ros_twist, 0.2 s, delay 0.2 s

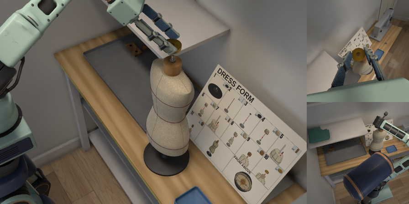R 493 -228 541, 53 -49 -69, -68 -74 0, 47. Base. Camera 22 -837 1168, 38 54 -75, 83 -56 1

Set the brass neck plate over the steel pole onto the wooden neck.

twist: {linear: {x: 0.000, y: -0.005, z: -0.005}, angular: {x: 0.00, y: 0.00, z: 0.00}}
gripper: {position: 0.038}
cmd_vel: {linear: {x: 0.000, y: 0.000}, angular: {z: 0.00}}
